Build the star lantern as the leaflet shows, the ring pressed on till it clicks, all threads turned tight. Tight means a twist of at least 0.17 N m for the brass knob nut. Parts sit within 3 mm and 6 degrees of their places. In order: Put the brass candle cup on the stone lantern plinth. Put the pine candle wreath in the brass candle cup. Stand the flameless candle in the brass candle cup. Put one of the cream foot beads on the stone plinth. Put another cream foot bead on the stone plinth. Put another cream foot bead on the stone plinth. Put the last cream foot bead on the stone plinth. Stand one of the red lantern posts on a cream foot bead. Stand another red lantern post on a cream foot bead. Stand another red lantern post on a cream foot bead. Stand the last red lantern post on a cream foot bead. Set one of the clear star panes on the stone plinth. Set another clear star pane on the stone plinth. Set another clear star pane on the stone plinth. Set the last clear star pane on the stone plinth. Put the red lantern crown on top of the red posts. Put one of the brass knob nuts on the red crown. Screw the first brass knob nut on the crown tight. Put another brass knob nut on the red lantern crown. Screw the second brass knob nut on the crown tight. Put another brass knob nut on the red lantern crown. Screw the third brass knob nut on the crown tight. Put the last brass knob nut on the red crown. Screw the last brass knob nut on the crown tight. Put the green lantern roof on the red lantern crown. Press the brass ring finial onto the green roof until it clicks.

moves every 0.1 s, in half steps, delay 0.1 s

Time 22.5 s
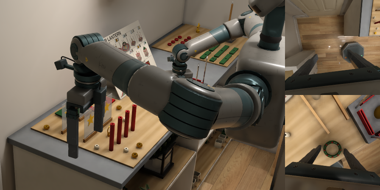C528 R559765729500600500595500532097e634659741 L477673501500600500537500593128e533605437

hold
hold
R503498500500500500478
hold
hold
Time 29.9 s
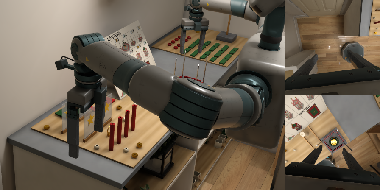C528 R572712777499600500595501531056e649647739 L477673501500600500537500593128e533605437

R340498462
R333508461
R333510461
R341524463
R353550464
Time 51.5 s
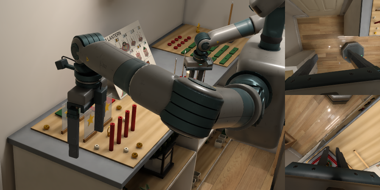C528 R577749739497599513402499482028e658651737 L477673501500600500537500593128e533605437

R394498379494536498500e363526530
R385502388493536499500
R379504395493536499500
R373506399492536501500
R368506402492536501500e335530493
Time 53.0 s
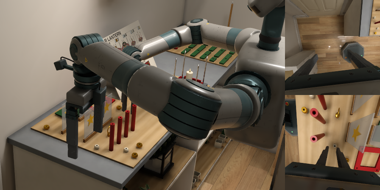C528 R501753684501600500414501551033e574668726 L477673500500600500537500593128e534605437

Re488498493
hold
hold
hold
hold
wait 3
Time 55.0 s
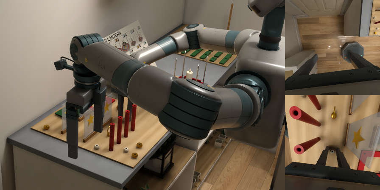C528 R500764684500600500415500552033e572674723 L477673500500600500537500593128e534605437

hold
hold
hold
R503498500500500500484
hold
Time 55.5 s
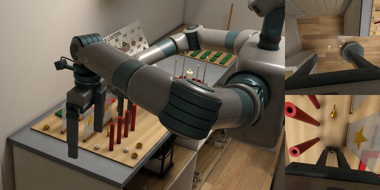C528 R500765684500600500415500552024e572674723 L477673500500600500537500593128e534605437

hold
hold
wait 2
R512474514500502500500
R523450533500506500500
R544428564500514500500
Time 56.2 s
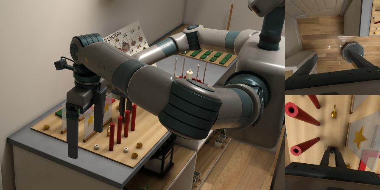C528 R501762686500600500415500553019e574673725 L477673500500600500537500593128e534605437

R561420591500522500500e581448553
R575418612500526500500e598446556
R579420620500528500500e606446552
R582424622500528500500e611452546
R581424624500528500500e612454539
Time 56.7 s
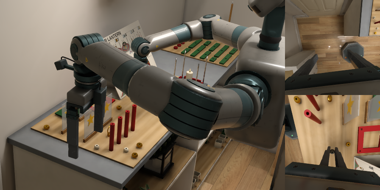C528 R515746707499600500426499567019e594662736 L477673501500600500537500593128e534605437

R584426624500528500500
R582424622500528500500
R584424624501530498500
R582424622501530498500
R582424622500530500500
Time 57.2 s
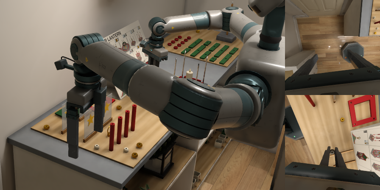C528 R532731733499600500441499581019e617654741 L477673501500600500537500593128e534605437

R582424622500528500500
R582422622500528500500
R582424622501528498500
R582428622501528498500
R580440618501528498500
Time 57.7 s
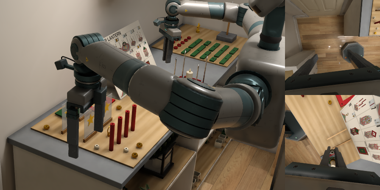C528 R548715758499600500459500591019e632649741 L477673501500600500537500593128e534605437

R563478592500522500500
R542516560500514500500e518498499
R521536529e507500501
R509532512503502500500
R503522502
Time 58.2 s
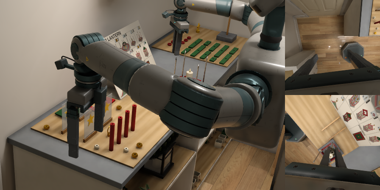C528 R557716771499600500468500595019e637648741 L477673501500600500537500593128e534605437

R502516497
R502510497
hold
hold
hold
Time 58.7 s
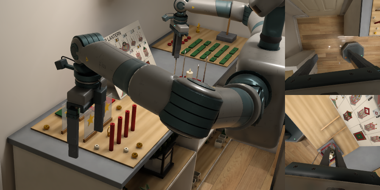C528 R557719771499600500468499595019e637649741 L477673501500600500537500593128e534605437

hold
hold
hold
R501498496
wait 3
R501496498
hold
hold
R501498498
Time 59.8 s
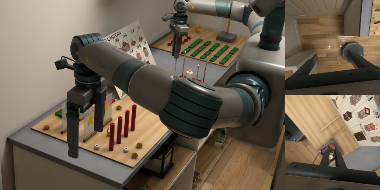C528 R557718771499600500468499595019e637649741 L477673501500600500537500593128e534605437

R501500498
hold
hold
R501502498
R501506498
R501510498
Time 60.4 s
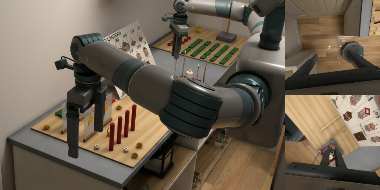C528 R557719771499600500468499595019e637649741 L477673501500600500537500593128e534605437

R501510498
hold
R501502498
hold
hold
hold
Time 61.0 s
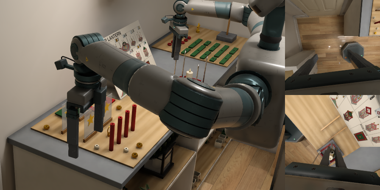C528 R556721771499600500468499595019e637649741 L477673501500600500537500593128e534605437

R503510500
R503522500500502497500
R503540500501502493500
R501552498503500487500
R502562497506500482500
R502566497507500478500
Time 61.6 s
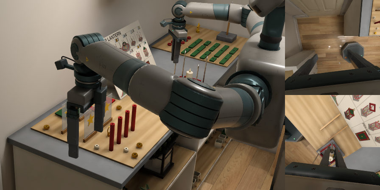C528 R557728771504600501469500595019e633652741 L477673501500600500537500593128e534605437

R504566498508500476500
R503568500508500476500
R503574500506500482500
R501580498
R501578498
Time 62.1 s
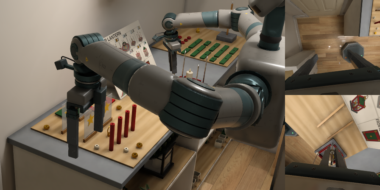C528 R557743771519598506469500595019e622657741 L477673501500600500537500593128e534605437

R502570497
R501552498
R501536498
R501518498
hold
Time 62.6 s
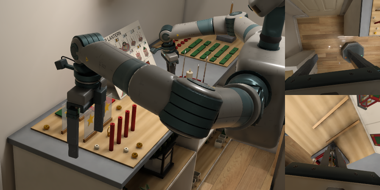C528 R557756771520598506469500595019e620661741 L477673501500600500537500593128e534605437

hold
hold
R501498498500500500509
hold
hold
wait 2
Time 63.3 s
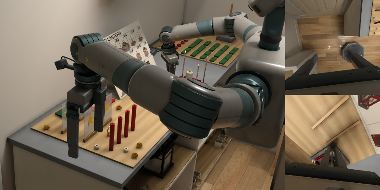C528 R557756771520598506469500595028e619661740 L477673501500600500537500593128e534605437

hold
R501494498500498500500
R493472492500494500500e493484502
R480444480502488501500
R456416458500476503500
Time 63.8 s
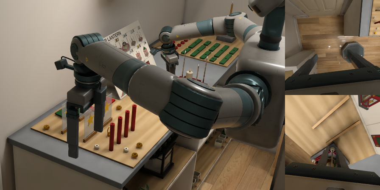C528 R556754770520598506467500595028e619659741 L477673501500600500537500593128e534605437

R437400438500464503500
R424400415498452503500
R421410396498444503505
R426430377495438504500
R433448364495432504500
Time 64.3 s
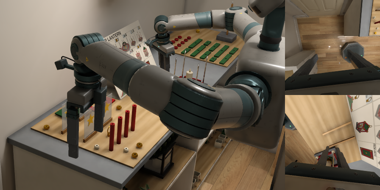C528 R542735755515598511441500581033e616654741 L477673501500600500537500593128e534605437

R442464353495428504500e458492495
R447474347495426504500e454490494
R452480344493426502500
R456488342493426502500
R459492341492426501500
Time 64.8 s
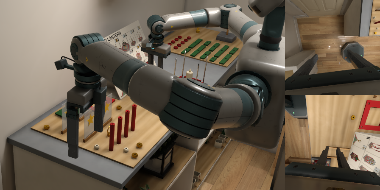C528 R530729725506599514409500541033e606653740 L477673501500600500537500593128e534605437

R460494340492428501500
R463498339492428501500e414504476
R463498339492426501500e407504470
R463500339491426498500e399504464
R464498338491426498500e390506455
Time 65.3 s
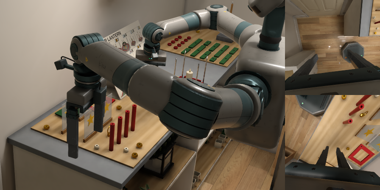C528 R521728692499599510401500489033e588654735 L477673501500600500537500593128e534605437

R466500339492426497500
R466498339492426497500
R466498339492426497500
R467498337492426497500e383508422
R467500340492426497500e382506408
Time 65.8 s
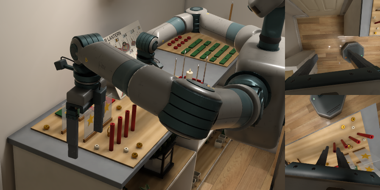C528 R514728659498600505420501440033e564655721 L477673500500600500537500593128e534605437

R468506343495428496500e385508400
R471532355495434496500e399526401
R476564375495442496500e417546405
R486602413497460498500e448566429
R494620452497476500500
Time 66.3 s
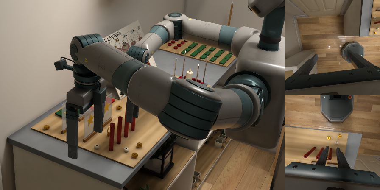C528 R506737626501600501459501409033e544661702 L477673500500600500537500593128e534605437

R501608483
R502582497
R502546501
hold
hold
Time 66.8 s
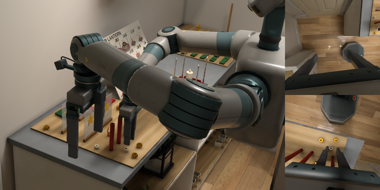C528 R506753624500600500464500407033e544671699 L477673501500600500537500593128e534605437

hold
hold
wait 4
R503498502
hold
hold
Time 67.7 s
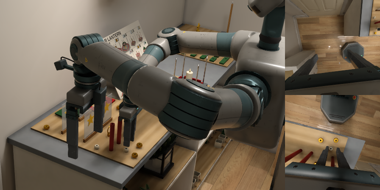C528 R506753624500600500463500407033e544671699 L477673500500600500537500593128e534605437

hold
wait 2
R504520508
R505540514
R505556514
R504556508
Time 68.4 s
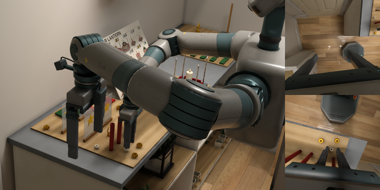C528 R506758626500600500463500407033e545674700 L477673500500600500537500593128e534605437

R503546502
R503534500
R500518500500500500500
hold
R502500501
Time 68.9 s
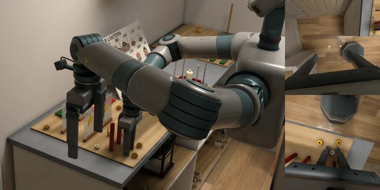C528 R506765626500600500463500407033e546679699 L477673500500600500537500593128e534605437

hold
R504498501500500500484
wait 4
R502498501500500500496
hold
hold
R505470509500498500500
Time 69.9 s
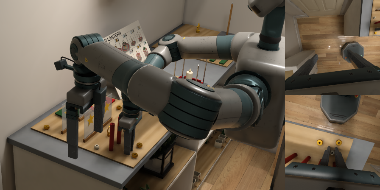C528 R507765626501600500463500407020e546679699 L477673500500600500537500593128e534605437

R516440522500496500500e506458525
R534418557499492502500e532438560
R556418591500488500500
R575428622500486500500
R584440636500484500500
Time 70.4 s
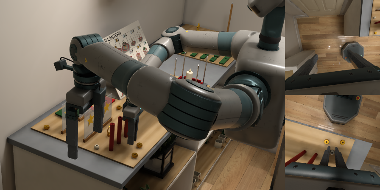C528 R512753636500600500468500405020e554668712 L477673500500600500537500593128e534605437

R587448642500484497500
R587452642500482497500e638448600
R586452640501482498500
R586452640501482498500
R586452640501484498500
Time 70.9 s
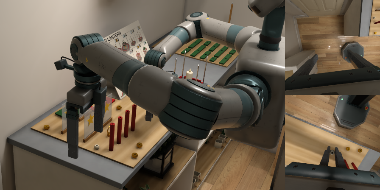C528 R529742665500600500480500402020e584658733 L477673500500600500537500593128e534606437

R587452642501484498500
R586452643500482500500e672460543
R587454642500482500500e666462528
R585452642500482500500
R586454640501482498500
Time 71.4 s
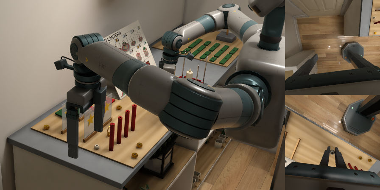C528 R547733694500600499492499400020e620650741 L477673501500600500537500593128e534605437

R584452639501482498500
R586452640501482498500
R586452640501482498500
R586454640501482498500
R586454640503482500500
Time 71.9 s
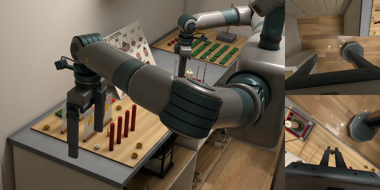C528 R564723723500600499505499400020e649648739 L477673501500600500537500593128e534605437

R585456642503482500500
R585458642503482500500
R586460643501482498500
R587464642501482498500e546504483
R588470644501482498500e534504486
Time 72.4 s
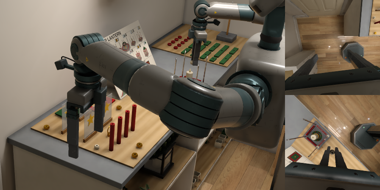C528 R581714753500600499518499402020e665647734 L477673501500600500537500593128e533605437

R588482644503482500500e522504492
R585494642503484500500e511502496
R573512621503486500500e500502500
R557526593503488500500
R534530554
